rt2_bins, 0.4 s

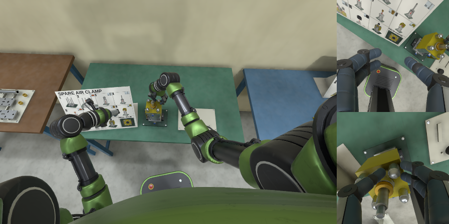R 584 -42 188, 0 0 -100, -46 -89 0, 24, tips 0 -21 146, 12 21 146, -12 20 147. L 442 203 341, 40 -2 -92, 29 -95 14, 39, tips 0 29 146, 12 -27 146, -12 -28 146. Base. Camera 95 -11 1001, 44 -8 -89, -19 -98 0

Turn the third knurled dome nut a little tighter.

0 128 127 128 127 128 158 205 128 128 128 128 128 128 128 128 128 128 128 128 128 128 128 174 128 128 128 128 128 128 128 128 128 128 128 128
